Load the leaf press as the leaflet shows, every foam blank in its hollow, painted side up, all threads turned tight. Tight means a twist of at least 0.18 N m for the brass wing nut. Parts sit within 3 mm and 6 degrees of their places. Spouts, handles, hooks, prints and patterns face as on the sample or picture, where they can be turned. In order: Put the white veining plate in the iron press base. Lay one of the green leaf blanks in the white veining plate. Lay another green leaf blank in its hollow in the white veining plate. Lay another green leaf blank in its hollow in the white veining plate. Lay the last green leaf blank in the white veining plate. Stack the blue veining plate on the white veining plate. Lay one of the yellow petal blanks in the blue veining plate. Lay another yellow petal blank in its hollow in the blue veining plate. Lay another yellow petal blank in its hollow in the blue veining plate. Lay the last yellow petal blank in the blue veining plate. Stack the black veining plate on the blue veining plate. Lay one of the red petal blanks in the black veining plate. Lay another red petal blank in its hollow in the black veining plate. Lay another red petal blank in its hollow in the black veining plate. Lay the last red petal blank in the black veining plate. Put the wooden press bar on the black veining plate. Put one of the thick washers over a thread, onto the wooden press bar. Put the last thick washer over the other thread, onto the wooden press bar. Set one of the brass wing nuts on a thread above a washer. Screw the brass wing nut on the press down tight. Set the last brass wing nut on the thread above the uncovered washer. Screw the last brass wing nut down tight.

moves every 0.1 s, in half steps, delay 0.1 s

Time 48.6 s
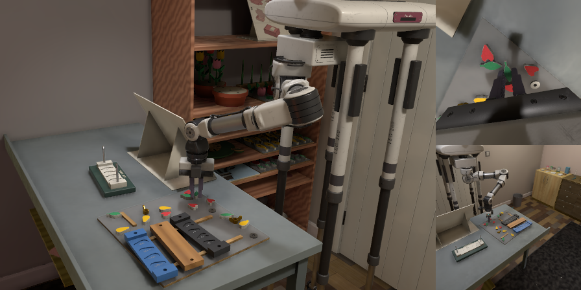C521 R485658557499600500600501495015e557567512

R404472538500530500497
R397480542500534500500
R396486545500536500500e392510531
R396488546500536500497e398506536
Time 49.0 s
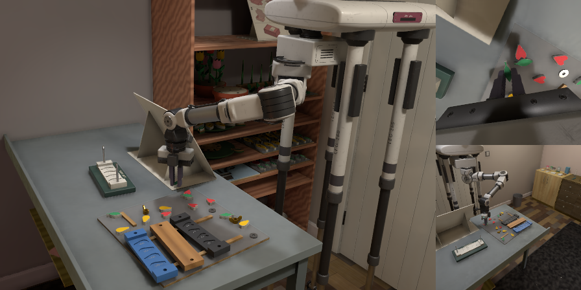C521 R465653565500600500596500472014e537568516

R395490549500536500500e398508544
R395492549500538500500e401516549
R395494551500538502500e406516554
R398494552500536502500e412514559
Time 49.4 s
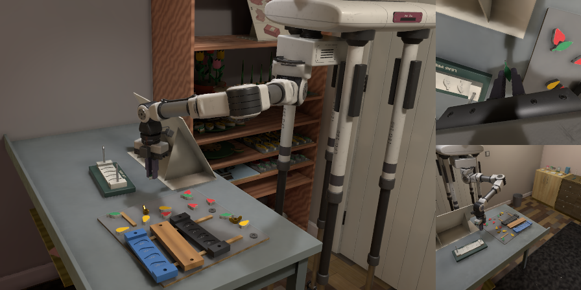C521 R443652575501600500585500448014e516570526

R398494554499536502500e417514564
R398494554499538502500e417516572
R401498556500536502500e420522578
R401502556500534500500e423522587
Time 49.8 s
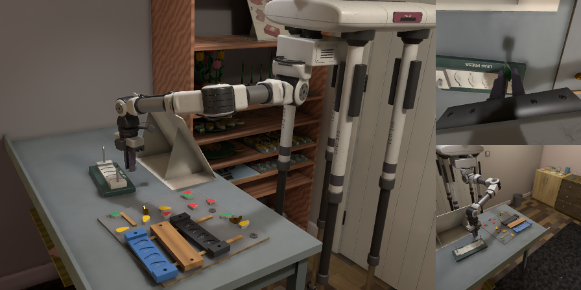C521 R425651585500600500571500429014e503572537

R404510555500532502500e430526590
R414518552500530502500e438524592
R439530536500524502500e458526570
R464532519499516502500e474526546
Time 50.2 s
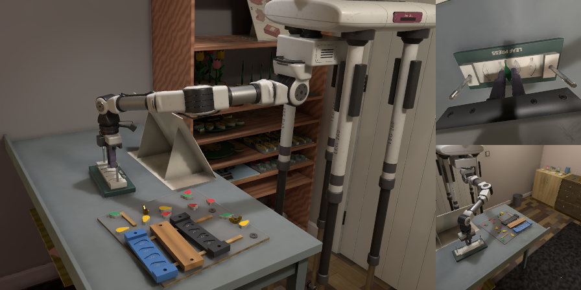C521 R407653597501600501553500415014e488578555

R485524506e494518516
hold
hold
hold
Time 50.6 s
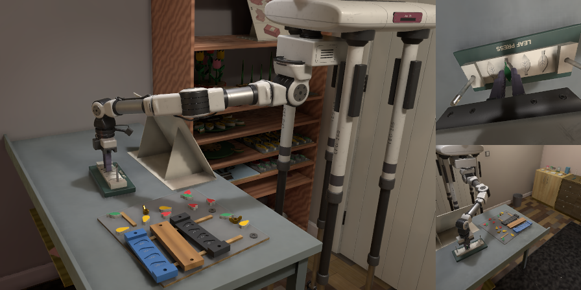C521 R404657598500600500549500413014e485581561

hold
R500506500
R500510498
R500512500
R500512500
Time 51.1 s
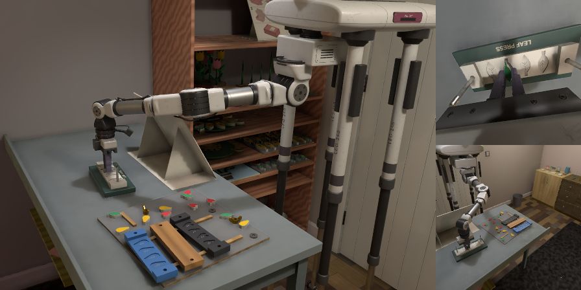C521 R404658598500600500549500413014e485582561

hold
hold
hold
R500500500500502500508
hold
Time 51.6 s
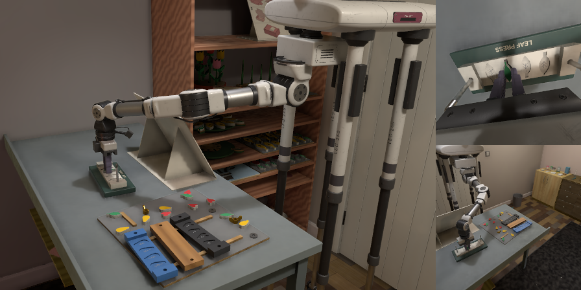C521 R404660598500600500549500413014e485583562

R500500500500500500500
hold
hold
hold
hold
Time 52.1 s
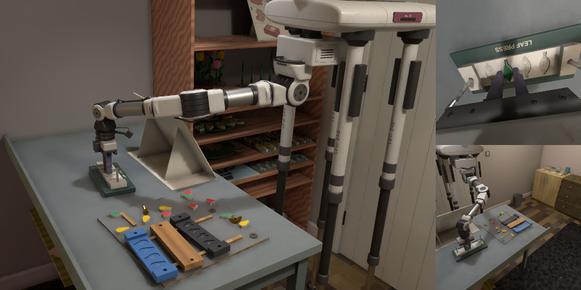C521 R404660598500600500549500413022e485583561

hold
R503482497500498500500
R514466490500494500500
R541464473500488500500e530470445
R568476458500480500500e546470420
R588488447500474500500e564472408
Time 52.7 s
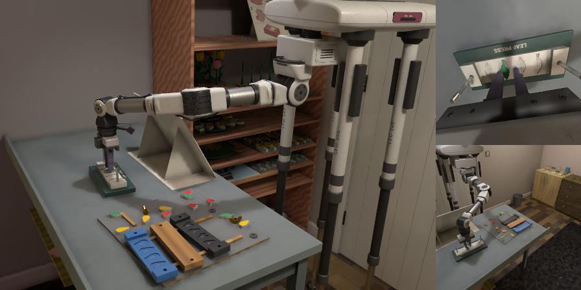C521 R409654594499600500554500416022e491577552

R598496445502472500535e572478408
R599500444501470498500e576482415
R602504446500468498500e580484422
R602502448500468498500e582480430
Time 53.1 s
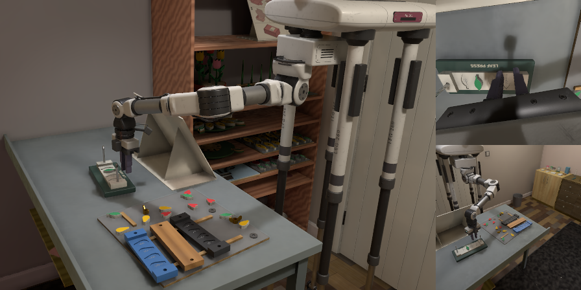C521 R426653585499600500568501427022e502574538

R605506449500468498500e585484436
R603506450500468498500e588486441
R603506452500468500500e588486449
R604508455502468500500e592488454
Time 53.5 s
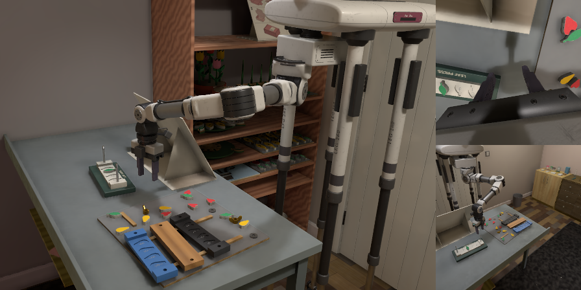C521 R447654574499600500583500444057e519571524

R603508458501470498500e593484460
R599510461500472498500
R594514464500474498500
R574518473500480500500
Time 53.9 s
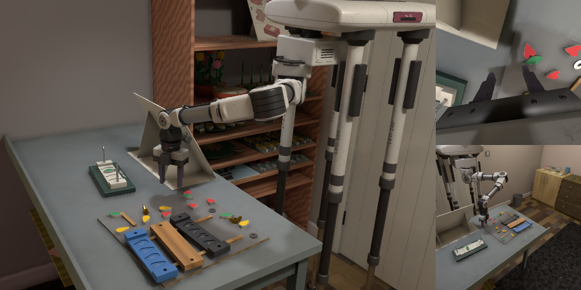C521 R468655565499600500593500463057e539568516

R551520481500486500500
R525514492
hold
R500500500
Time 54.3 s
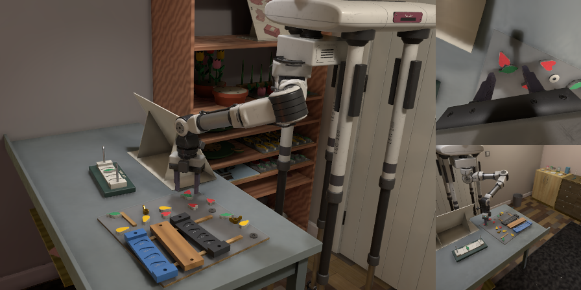C521 R479659561499600500596501474057e550568513

hold
R500502500
R498512500
R498524500500500500497
R498528500
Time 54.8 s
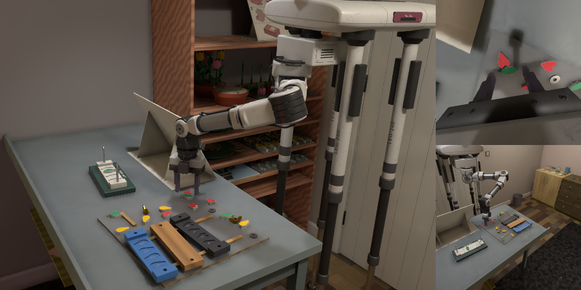C521 R479660561499600500596500473057e549569513

R500524500
R500512500500500500497
hold
R500500500500500500497
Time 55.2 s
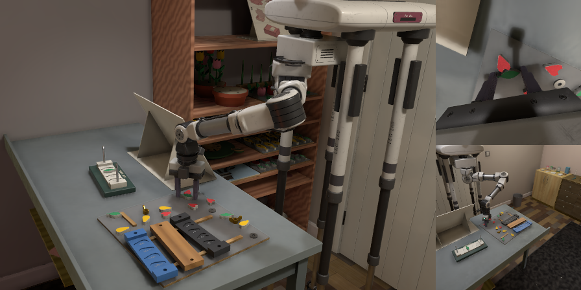C521 R479664561500600500596500473051e549572513

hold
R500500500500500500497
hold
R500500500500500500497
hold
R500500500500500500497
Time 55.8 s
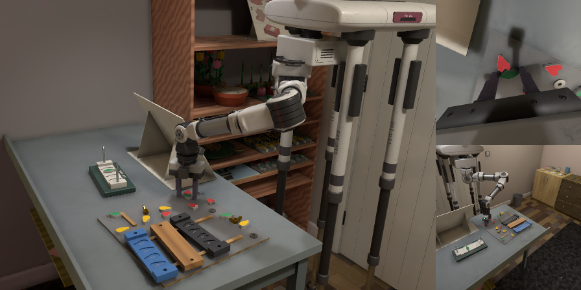C521 R479664561500600500596500473044e548572513

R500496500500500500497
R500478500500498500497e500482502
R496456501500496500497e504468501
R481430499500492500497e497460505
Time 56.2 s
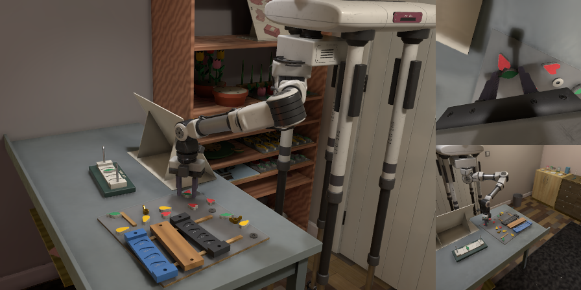C521 R479662561500600500597500474041e549571513

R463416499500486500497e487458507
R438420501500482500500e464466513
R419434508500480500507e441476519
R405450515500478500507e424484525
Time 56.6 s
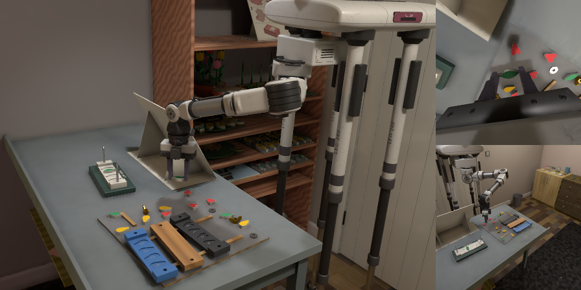C521 R468644561500600500599500486043e542562515

R401462525500478500500e413492532
R401470533500480500507e412498536
R401476541500480502507e410500543
R405480548500478502500e411502549
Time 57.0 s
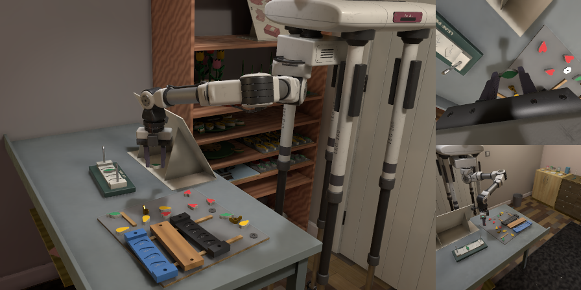C521 R447637568500600500600500501040e524561523

R406482554500478500500e413504555
R410484560500478500500e416502560
R413488563499478502507
R415494564499478502500
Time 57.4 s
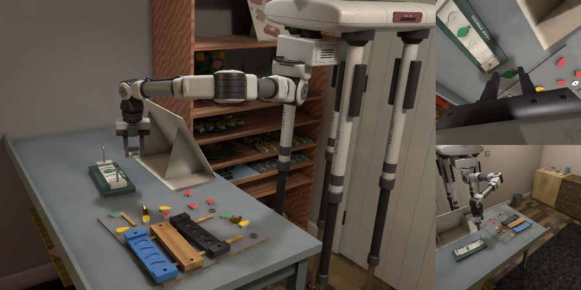C521 R429634580500600500599500517038e507561535

R416502568500478502507
R419512572500478500500e428520582
R421524571500480500507e432518589
R429540569499480502500
